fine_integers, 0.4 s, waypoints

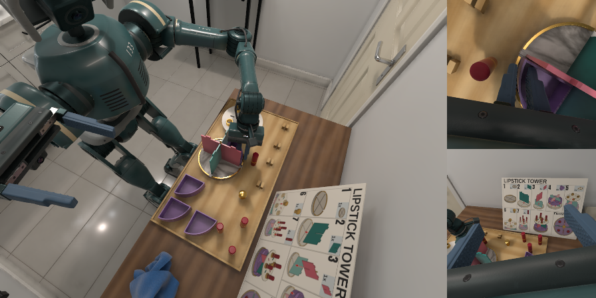R 359 -266 430, 91 29 -29, 33 -94 10, 110. L 501 41 61, 8 -30 -95, -95 -30 2, 14. Base. Camera 598 -297 701, -23 45 -86, 89 45 0
35854,-26560,43035,-23773,-4988,-17907,11000,50078,4122,6084,23615,-17240,3529,1362,0,0,0

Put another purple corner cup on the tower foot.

35842,-26564,43039,-23774,-4988,-17909,11000,50048,4482,9883,23616,-17238,3527,1362,-21,5,0
